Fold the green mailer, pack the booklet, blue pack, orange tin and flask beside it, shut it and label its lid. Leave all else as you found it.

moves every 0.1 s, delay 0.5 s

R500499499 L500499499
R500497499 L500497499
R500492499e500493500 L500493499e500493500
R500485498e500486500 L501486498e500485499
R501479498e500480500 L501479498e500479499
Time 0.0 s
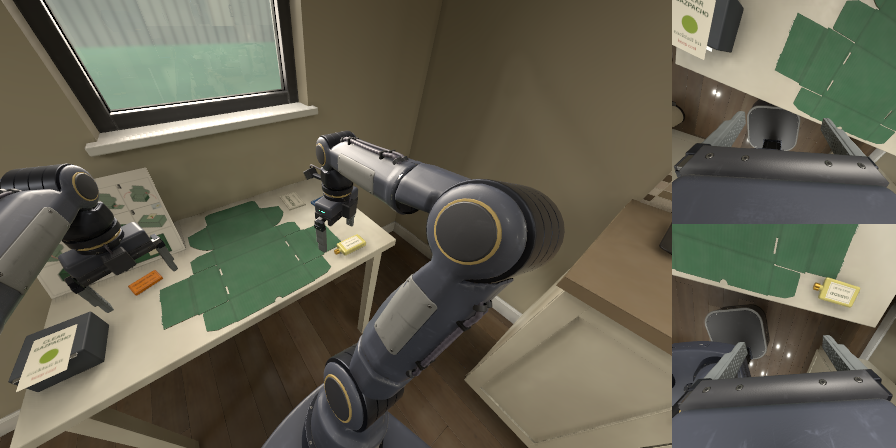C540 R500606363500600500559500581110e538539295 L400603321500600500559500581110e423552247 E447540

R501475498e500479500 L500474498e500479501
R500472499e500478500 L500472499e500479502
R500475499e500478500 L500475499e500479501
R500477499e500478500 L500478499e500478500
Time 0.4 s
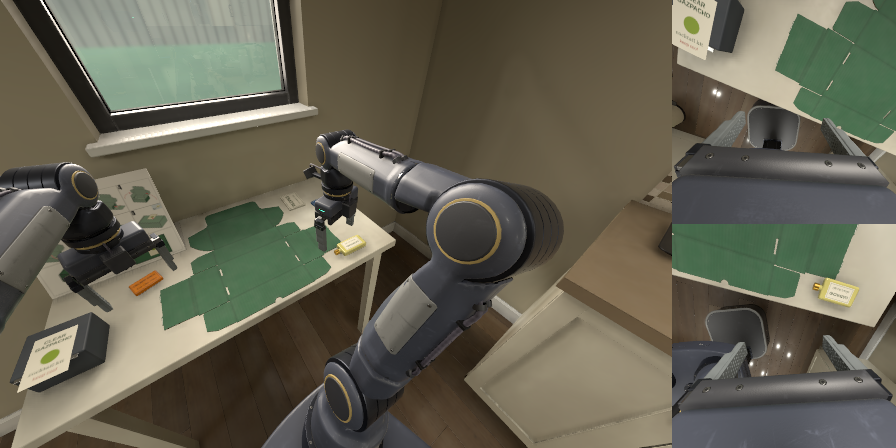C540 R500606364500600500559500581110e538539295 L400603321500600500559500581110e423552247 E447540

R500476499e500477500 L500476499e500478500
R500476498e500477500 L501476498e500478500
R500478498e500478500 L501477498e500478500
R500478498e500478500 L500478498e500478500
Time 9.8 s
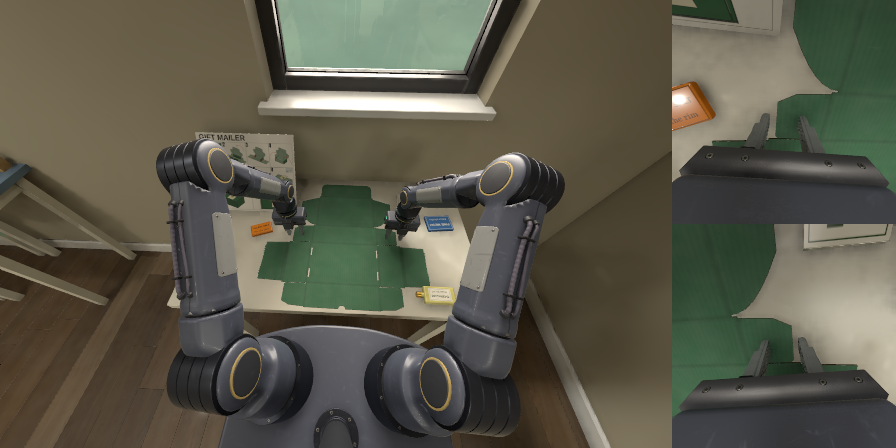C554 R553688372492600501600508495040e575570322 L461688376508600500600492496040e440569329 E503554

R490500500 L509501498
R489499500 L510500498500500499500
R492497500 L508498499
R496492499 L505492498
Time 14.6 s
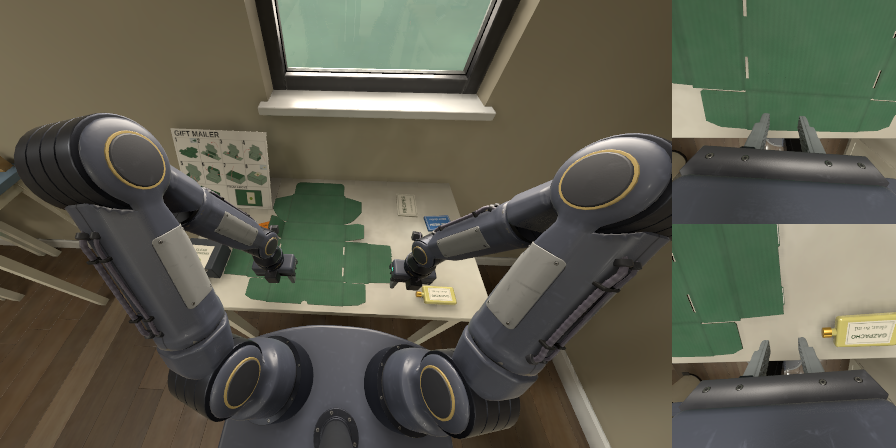C554 R549676316491600501599509495040e571545298 L459676320510600501599490495040e439544305 E503554

hold
hold
R500493500 L501487505500500500500
R500484500 L501474514
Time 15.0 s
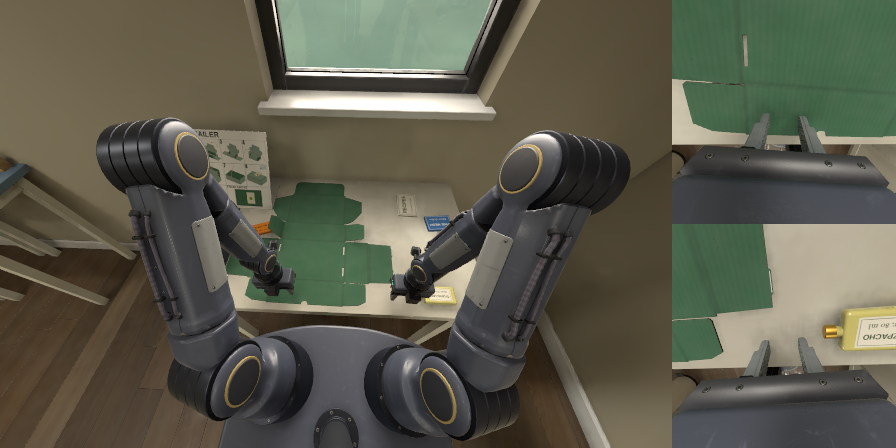C554 R551687313491600500600509495040e565551308 L458687317509600499599491495040e444551314 E503554

R500473501 L502476536500500501500
R500468506500500501500 L502490556500500502500
R500473519500500502500e531491473 L503499568500501503500e496516521
R501481530500500503500 L503501571500500503500
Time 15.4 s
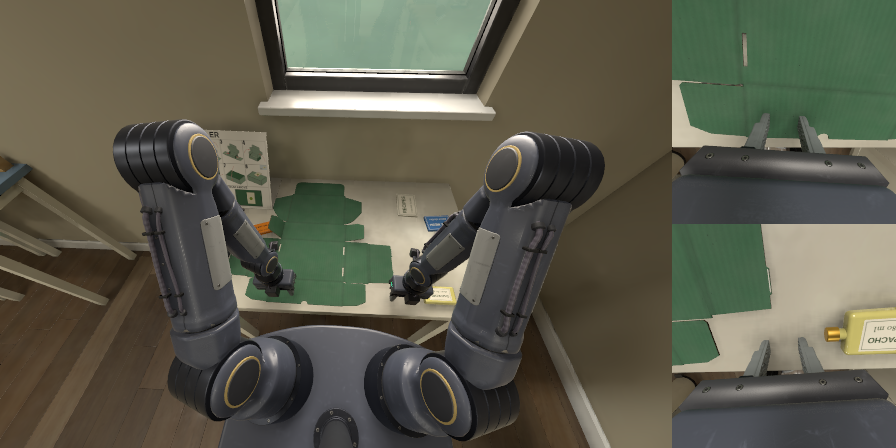C554 R551688313492600500600508495040e565551308 L458687318508600500600492495040e444550313 E503554

R501490537500500503500 L502501571501500503500
R501495539500500503500 L502502568501500503500
R501498539501500503500 L502507558501500503500
R501498539501500504500 L502513544501500502500
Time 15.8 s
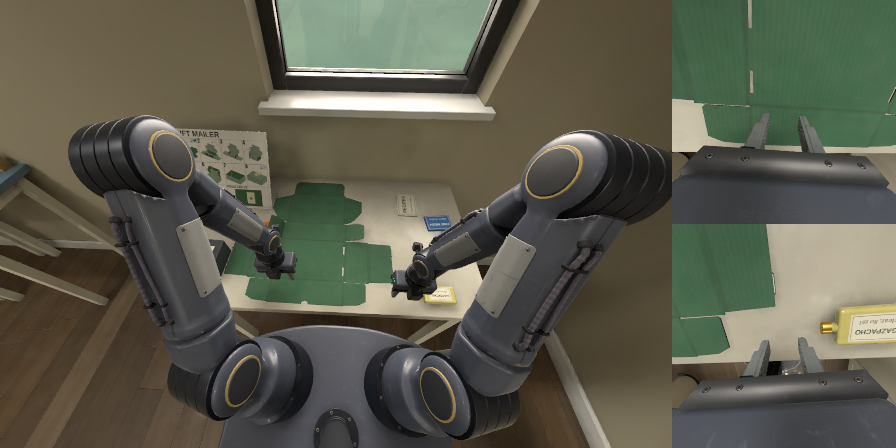C554 R551677316491600500599509495040e575544296 L458680335506600500600494495040e439549312 E503554

R501497539501500504500 L500518524
R501497539500500503500 L500517508
R501497539500500503500 L500511500
R501498540501500503500 L502504499
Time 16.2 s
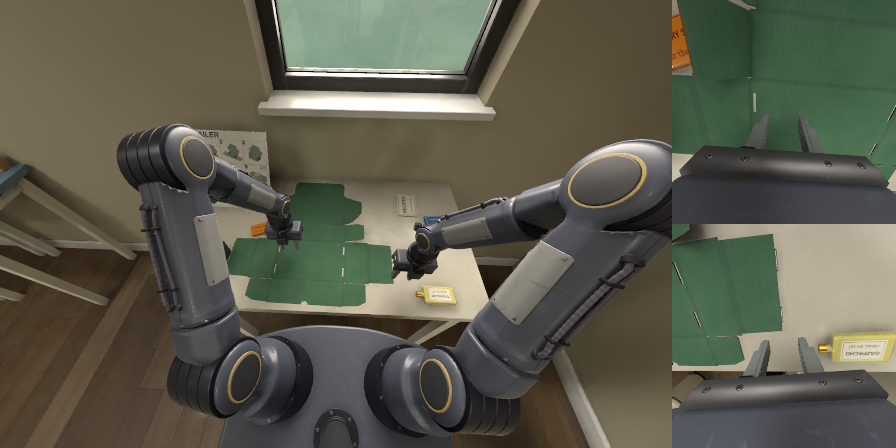C554 R551673331487599500599513495040e581548298 L459681363502600499600498495040e441560323 E503554

R501498540501500504500 L512502499
R501498539501500503500 L525502498500500500500
R501497537500501503500 L537502497
R501498532500501503500 L541502496
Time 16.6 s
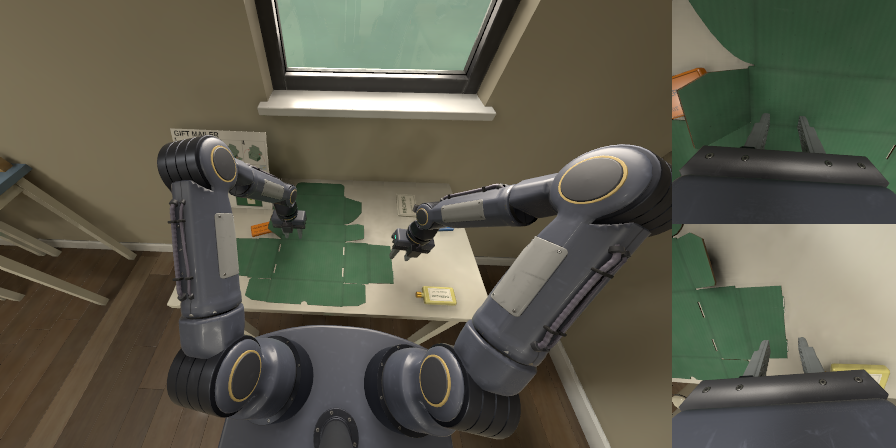C554 R551672349482598500598518495040e584554304 L459688372500600500600500495040e443566328 E503554

R500498526 L542502496
R500498520501500501500 L540502497
R499498511 L539503497
L533502497
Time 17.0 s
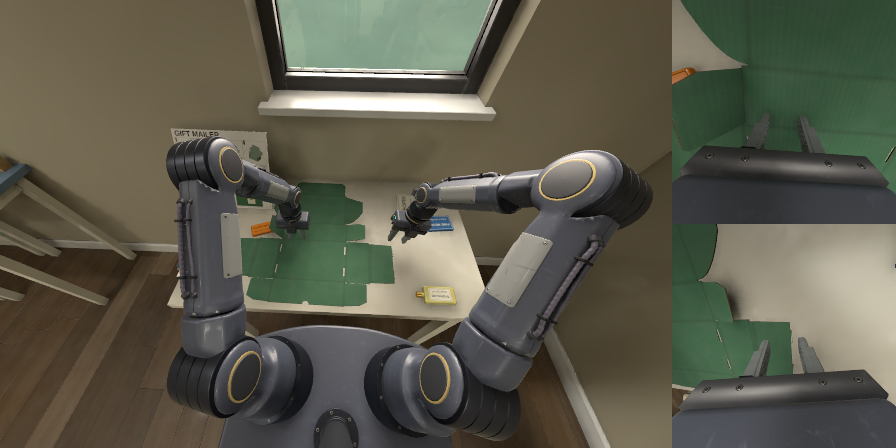C554 R552672365477597501597523495040e585562311 L467688372500600500600500495040e449566328 E503554

L522502497
hold
R500499499
L500502499
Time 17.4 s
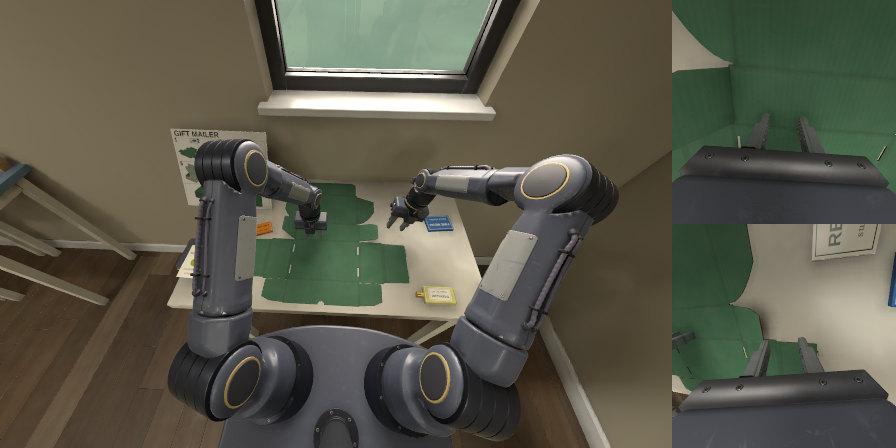C554 R552671374475597501597525495040e585566314 L481688371500600500600500495040e459568329 E503554

R498500499 L500501499
R487502498500500498500 L499492499
R473505497500500495500 L497481500
R458508496500500492500 L489469504500500498500
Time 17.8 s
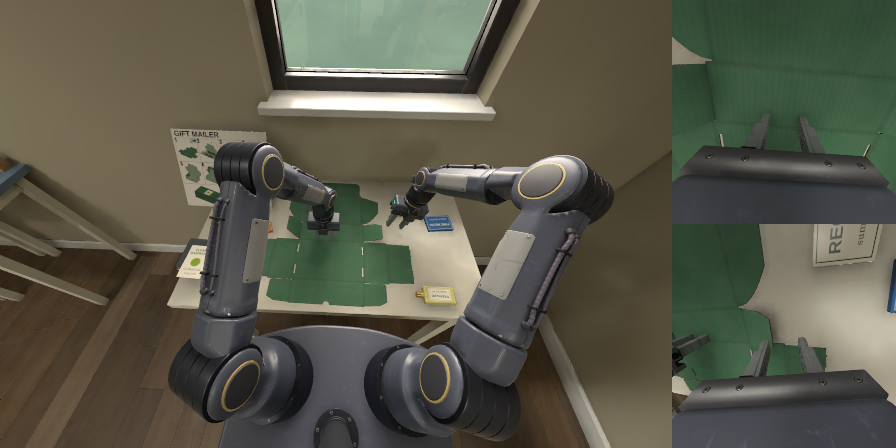C554 R551671374475597501597525495040e585566314 L489688371500600500600500495041e463568329 E503554

R448511495499500490500 L480464506500500497500
R443513495499499490500e448504518 L472462509500500496500
R445513495500499490500e447507516 L470465510500500495500
R449513496500500490500 L466472511499500490500
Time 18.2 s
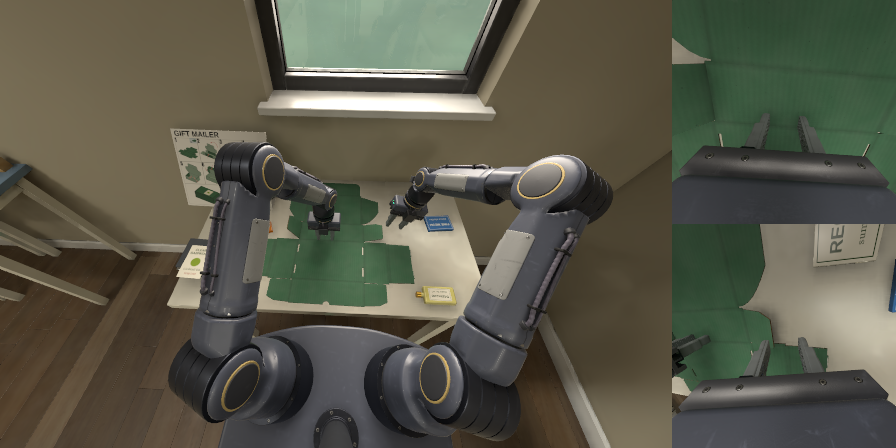C554 R546672374477597501597523495040e581565316 L488685371500600500600500495040e462566327 E503554

R454514496500500491500 L464480510499500486500
R471518497500500494500 L467489509499500486500
R487521498 L476494506500500489500
R498520499 L488498503500500493500
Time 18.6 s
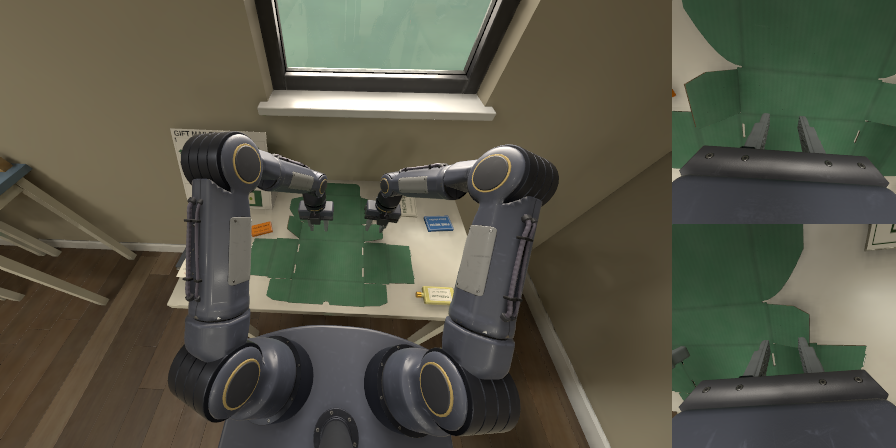C554 R528677372489599500599511495040e561566322 L481672374505600500600495495040e450559322 E503554

R501515499
R502507499
R503505499
R509505499
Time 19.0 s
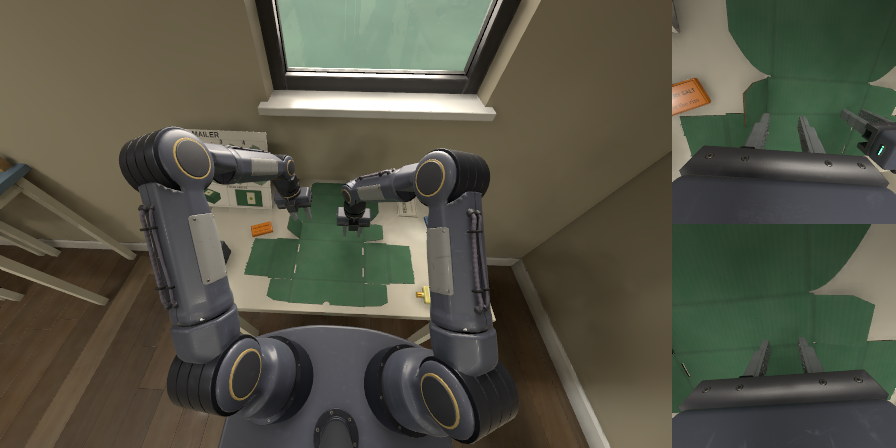C554 R513684371501600500600499495040e545571326 L468665378522598499597478495040e433559320 E503554

R516505498
R523505498
R526505497
R526505497
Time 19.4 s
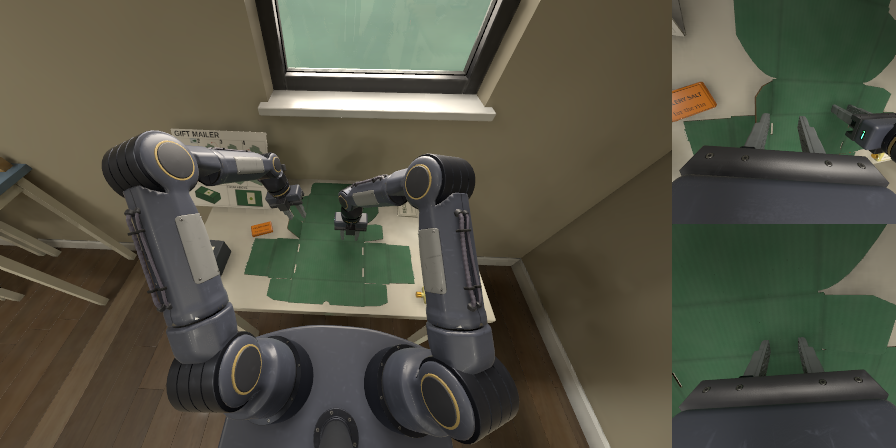C554 R512688371500600500600500495040e545573327 L465665379526596499596474495040e431560320 E503554

R524505497
R517505497
hold
hold
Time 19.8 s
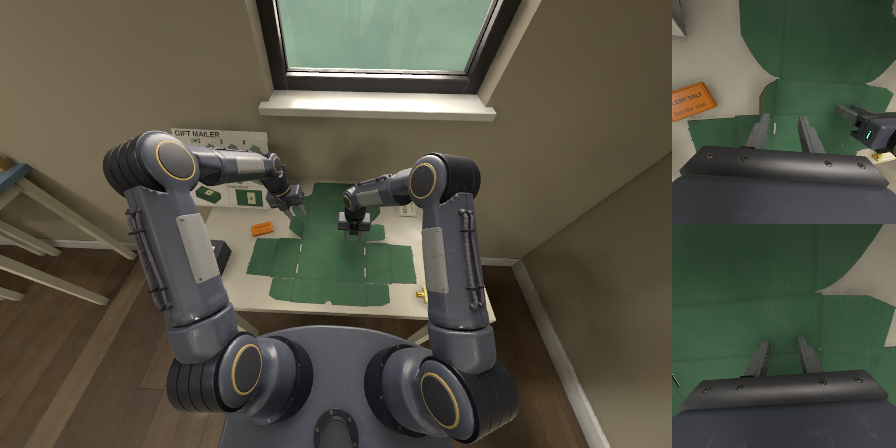C554 R518688371500600500600500495039e549572327 L465665379526596499596474495040e431560320 E503554

hold
hold
hold
L502499499
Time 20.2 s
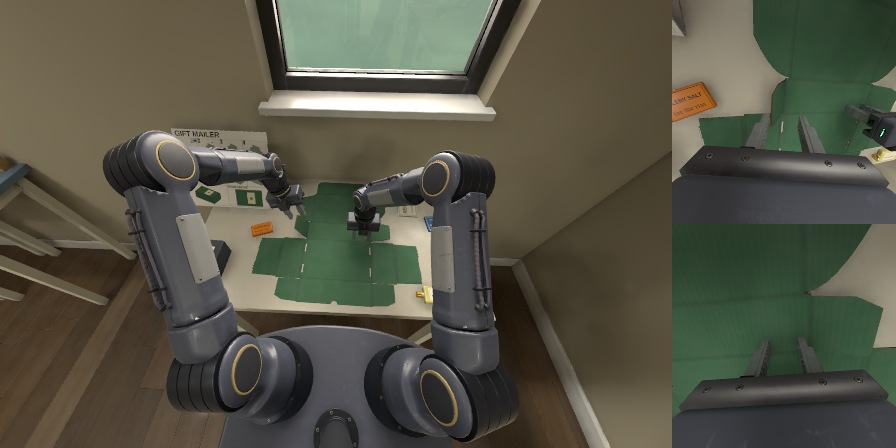C554 R523688371500600500600500495039e552571326 L465665379526597499596474495040e431560320 E503554

hold
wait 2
R502505498 L494507501
R501505498 L489516503500501500500
R500505498 L492524503
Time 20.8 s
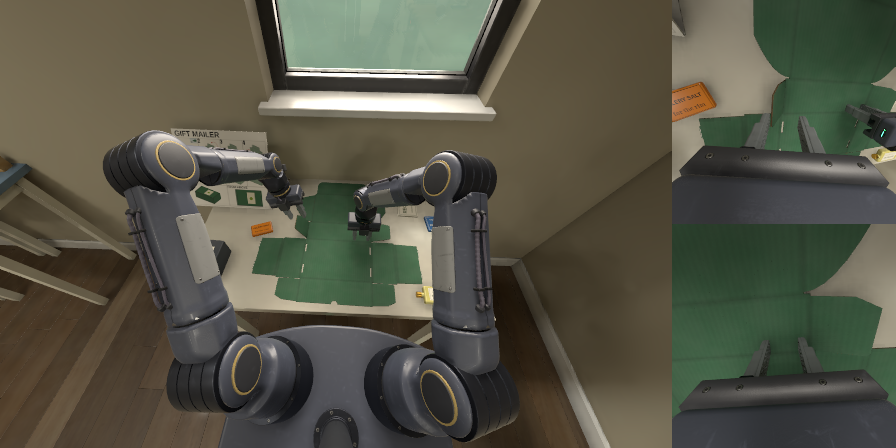C554 R523688371500600500600500495039e552571326 L466665379526597499596474495040e431560320 E503554

L501525501
L509515499
L515502498
L521493498500500499500
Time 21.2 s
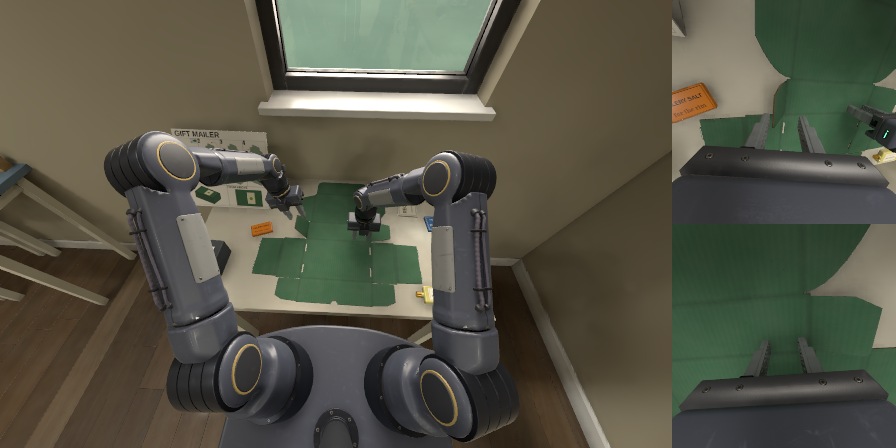C554 R523688371500600500600500495039e552571326 L463668380526597499596474495040e430562322 E503554

L526490497500500498500
L529490497500500497500
L533493497500500496500
L532501497500500495500
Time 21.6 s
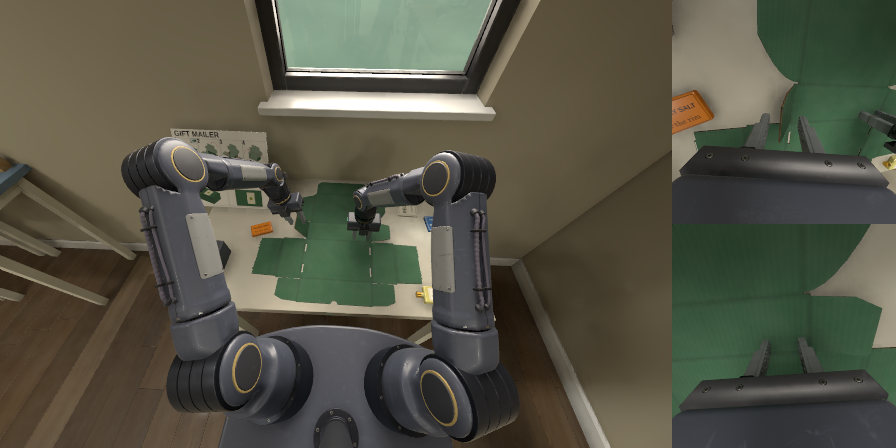C554 R523688371500600500600500495039e552571326 L466674380526596499596474494040e431566325 E503554

L529509498500500495500
L525516497499500495500
L521520498499500495500
L516523498
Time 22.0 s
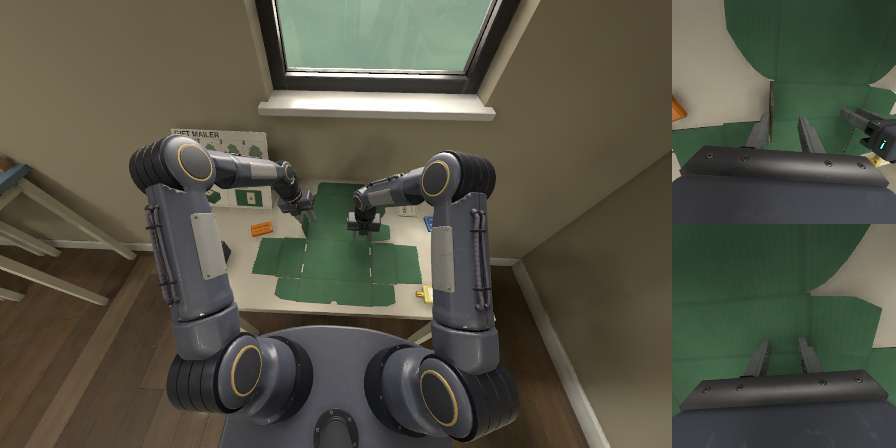C554 R523688371500600500600500495039e551571326 L477671379530595498595470494040e435564325 E503554

L510523498
L506518499
L502509499
L498493500
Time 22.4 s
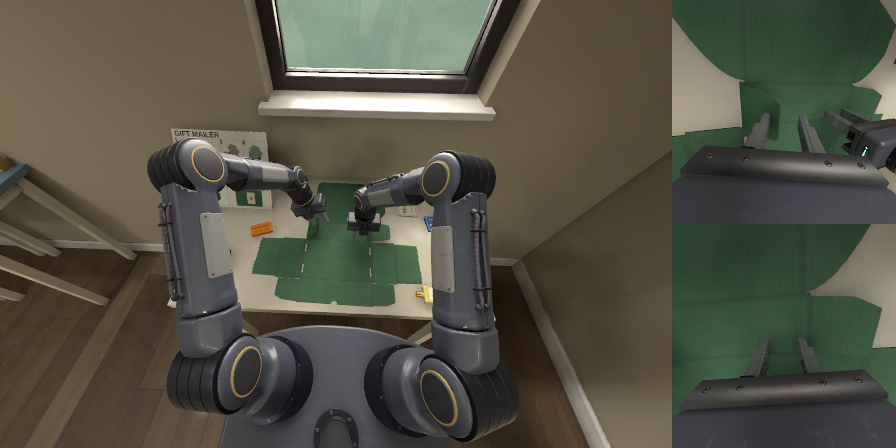C554 R523688371500600500600500495039e551571326 L487677378536593498593464495040e437569329 E503554

R500503498 L494479500
R500492499 L487468501501500502500
R502478500500500501500 L483466499501500506500
R513467503500500504500 L485476495501501515500
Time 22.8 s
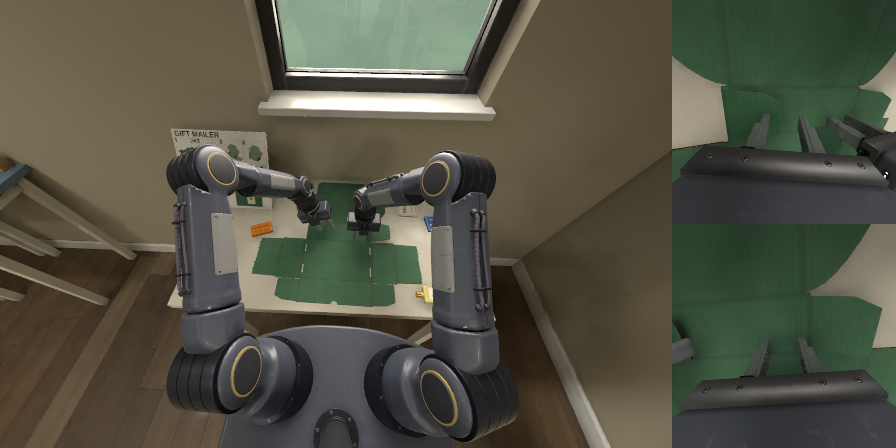C554 R523688371500600500600500495039e551571326 L490683378537593498593463495040e439574332 E503554

R529466505501501509500 L491490491501500524500
R545477507501501514500 L499516490502500525500
R552490506501500516500 L503536490502500520500
R545504505501500513500 L502542493501500511500
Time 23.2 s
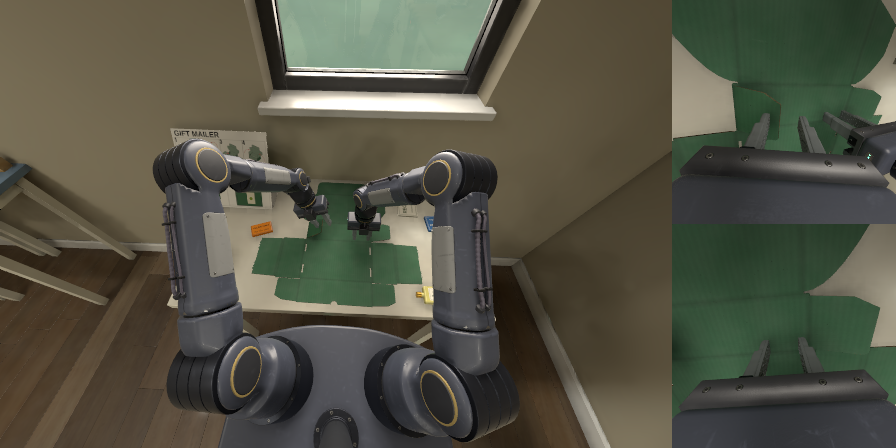C554 R523684371500600500600500495040e553569324 L486673378534594498594466495040e438566327 E503554

R533512504501501510500 L500533496500500505500e515521513
R518519501 L498525498
R509521500500500502500 L499517498
R501515499 L499510499
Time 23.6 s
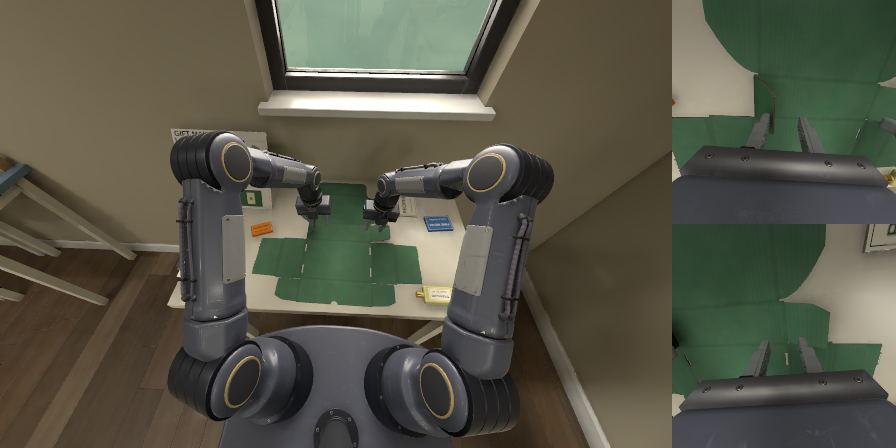C554 R538675374483599501598517495040e573565319 L484677375504600500600496494040e456563326 E503554

hold
L499510499500500499500
hold
hold
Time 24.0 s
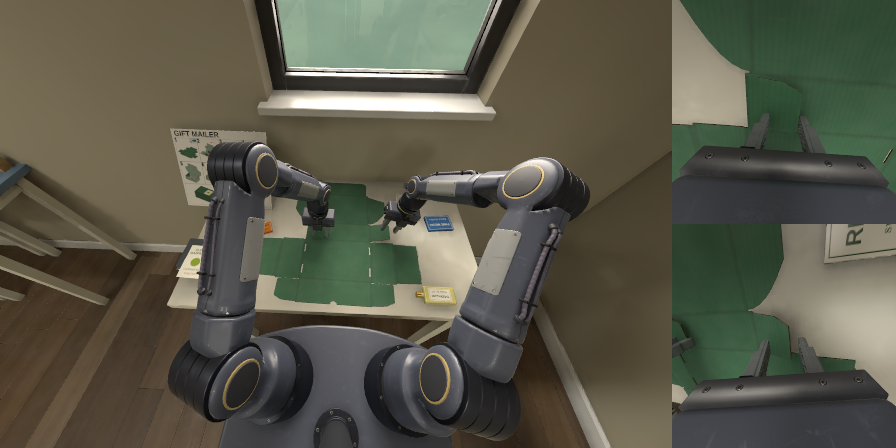C554 R548681375474597502596526494040e583572320 L484687375500600500600500494041e460569329 E503554

hold
hold
R499499500
hold
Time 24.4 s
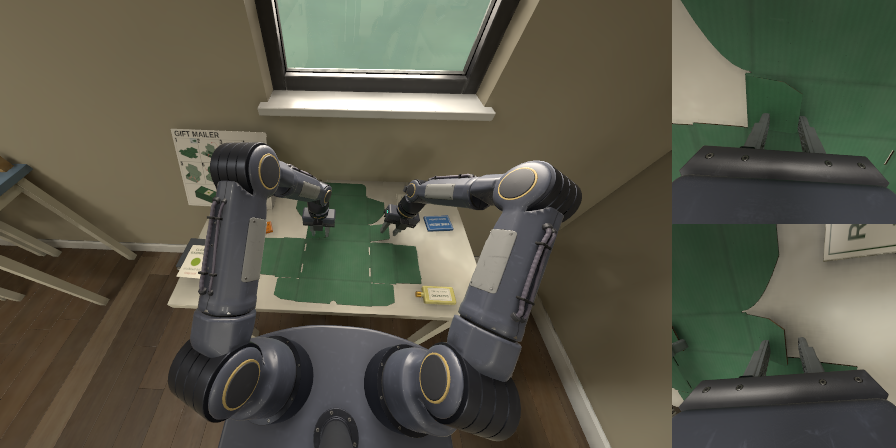C554 R548683375474597502596526494040e583573321 L484687375498600500600502494041e461569330 E503554

hold
R499499500
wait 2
R493500500 L500508498
R487500500 L499506498
R485495500
R488487500
R485478501
R479474501
